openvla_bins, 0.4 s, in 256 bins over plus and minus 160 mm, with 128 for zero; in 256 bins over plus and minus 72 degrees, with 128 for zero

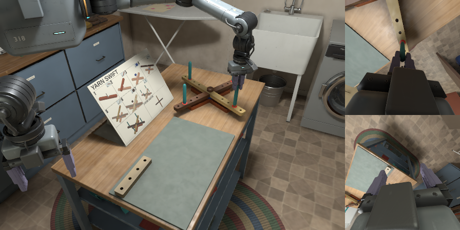R -280 138 585, 3 79 61, -94 23 -26, 94. L 296 -130 1181, 3 80 60, 98 -15 14, 17. Base. Camera 789, -3 -79 -61

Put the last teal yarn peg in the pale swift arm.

128 128 128 128 128 128 255 128 132 131 128 128 128 42 128 128 128
